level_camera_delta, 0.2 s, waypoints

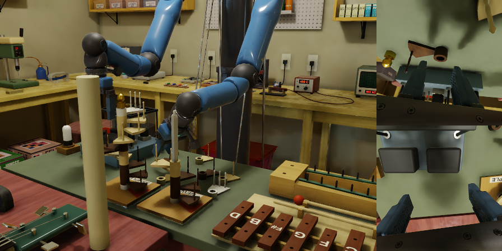R -295 276 1150, 0 100 0, 87 0 -49, 94. L -87 399 1137, -39 80 45, -75 0 -66, 42. Camera 461, 0 26 96, 100 0 0

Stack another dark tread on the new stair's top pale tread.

R500500500 L490523510500500500500
